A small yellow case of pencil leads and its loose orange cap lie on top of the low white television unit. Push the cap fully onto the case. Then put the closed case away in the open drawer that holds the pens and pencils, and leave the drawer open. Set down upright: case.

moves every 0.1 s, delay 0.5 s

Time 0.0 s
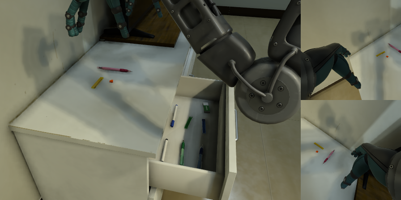C536 R495567476499600500402499522096t515488623i521606624m504606625r487607622e591544522 L473553389500600500598500479096t515512623i521394624m504394625r487393622e553558337

hold
Lm500502500
Li498500500m500519499r500511501
Li496500500m500544485r500542494
Li495500500m502555462r502563467
Lm502540457r503550448
Li498500500m502517470r502522456
Lm501504487r501502478
Lm500501494r500500492
Lm500500495
Rm500498500 Lr500500498
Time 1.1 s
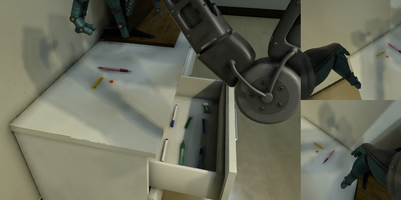C536 R495567476499600500402499522096t515488623i521606624m504606625r487607622e591544522 L473553389500600500598500479073t515512623i516395624m505453591r489457590e553558337

Ri498500500m500481499r500489501
Ri496500500m500456485r500458494
Ri495500500m502445462r502437467
Rm502460457r503450448
Ri498500500m502483470r502479458
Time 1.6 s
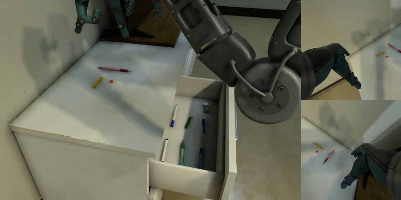C536 R495567476499600500402499522096t515488623i521606624m504606625r487607622e591544522 L473553389500600500598500479072t515512623i515394624m506456575r490460566e553558337

Rm501496487r501496480
Rm500499494r500499493
Rt500501500i500499500m500500495r500500495 Lt500499500i500501500
R501500499t500512501i500489501r500501496 L500503503500503500500t500488501i500511501
R504501497t500515501i500487501 L499509508500507500500t500488501i500513501
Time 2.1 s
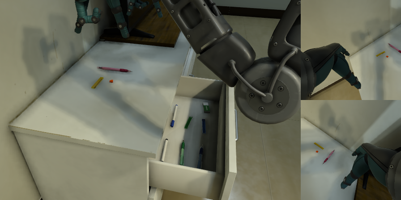C536 R495567476499600500402499522072t515488623i516604624m506544582r490540575e591544522 L473553389500600500598500479072t515512623i515394624m506456574r490460566e553558337

R506502496t500515501i500485501 L498515514499511501500t500487499i500515495
R507502495t500513500i500486500 L498519517499515501500t500489493i500514487
R507502494t500514500i500487500 L498522520499518501500t500487486i500513484
R508502494t500513500i500488500 L497525523500520501500t501489485i501510489
R509502493t500511500i500488500 L496527525500521502500t501489489i501510495
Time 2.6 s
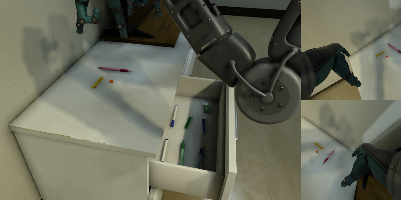C536 R496567475499600500402499522057t515498624i516595625m506544574r490540566e592544522 L473555390500600500597500475057t515503624i515405625m506456574r490460566e553558337

R510502493t500509500i500488500 L496528525500521502500t501488495i501509499
R510503492t500508500i500495500 L497527525499521501500
R511503492t500502500i500495500 L497527525499521501500t500497499i500504499
R511503491t500503500 L497527525499521501500i500502500
R512503491t500503499i500496499 L496527524500521502500t500501500i500501500
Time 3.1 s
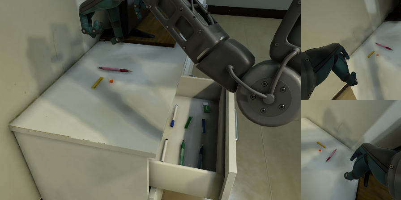C536 R499568472499600500402499522026t515518625i516575625m506544574r490540566e594545521 L472566401498600498584501446028t516484608i516426608m506456574r490460566e553558334

R512504491t501513497i501488497m500500498r500500498 L497527525500522502500t501498500
R512503491t500504499i500496499m500500499r500500499 L497527525499522501500t500499500i500502499
R511503492t501509498i501491498m500500498r500500498 L497527525499521501500t500496499i501506498m500500498r500500498
R510503493500500499500t499495502i498507502m500500502r500500501 L496527525500521501500t500498499i500502499m501500500r500500499
R509502494m500500502 L497528525500520501500t501499500i500498500m500500501r500500501
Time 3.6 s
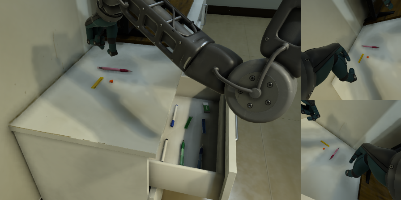C536 R505570468499600500402499522015t515525624i516566625m506544574r490540566e597546520 L470580413495600498559501419017t516477606i517433608m506457574r490460566e547556335

R508502493i499508502 L497528524500518501500t500500501r500500501
R508502494 L497528522500514501500i500498501
R507502494t500499500i500501500 L498528521500510501500e487494516
R507502495 L498526518e488494513
R505502496 L498523514
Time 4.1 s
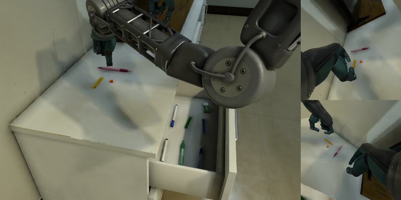C536 R511571464500600500402500522009t515530624i515564625m506543574r490540565e600547519 L468594426493600498525500403013t517473606i518435607m507457574r490460565e538553341

R505501496 L498518510500500500500
R504501497 L499514509
R503501498 L499509506
hold
L500501500
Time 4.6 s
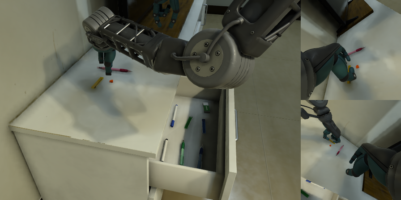C536 R514572461500600500402500522013t515527625i515566626m506544575r490540566e602548518 L466608435492600499510500400014t517473607i518433608m506457574r490460566e532550349

hold
hold
hold
R500500500 L500502500
L500504500
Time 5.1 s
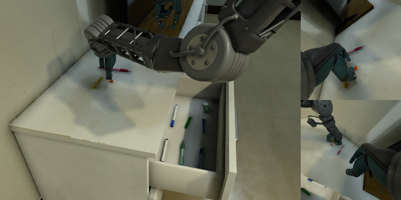C536 R515573461500600500402500522013t515527625i515566626m506544575r490540566e602548518 L466612438492600499510500400014t517473607i518433608m506457574r490460566e532550352

L500506499
L501506499
L501506499
L500505499
L500505499500499501500
L500505499
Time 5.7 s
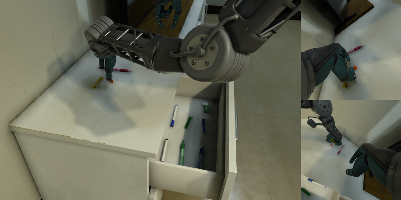C536 R515573460500600500402500522013t515527625i515566626m506544575r490540566e602548518 L466613438492600499510500400014t517473607i518433608m506457574r490460566e532550352

L501506499
L501506500
L500505500
L500505500
L500504499
